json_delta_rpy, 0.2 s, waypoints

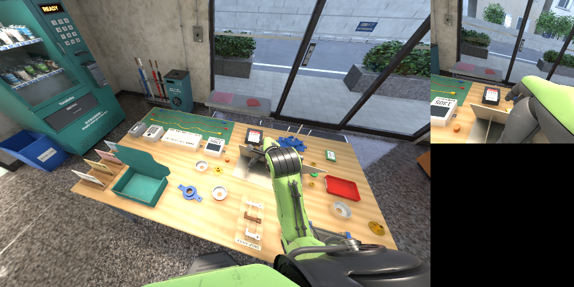R 461 -228 370, 33 19 -93, 75 -64 14, 72, tips 15 -12 123, 15 105 124, 6 43 74, -10 40 66. Base. Head -8 48. Camera 128 -11 832, 66 -9 -74, -14 -99 0

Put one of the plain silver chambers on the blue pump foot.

{"arm": {"position": {"x": 15.3, "y": 43.6, "z": 27.6}, "rotation": {"roll": 3.9, "pitch": -2.0, "yaw": 5.0}, "thumb": {"thumb_x": -0.2, "thumb_y": 0.3, "thumb_z": 0.1}, "index": {"index_x": 0.4, "index_y": 0.2, "index_z": 0.5}, "middle": {"middle_x": 0.0, "middle_y": 0.0, "middle_z": -0.1}, "ring": {"ring_x": 0.0, "ring_y": 0.0, "ring_z": -0.1}}, "head": {"pan": -0.1, "tilt": 0.1}}
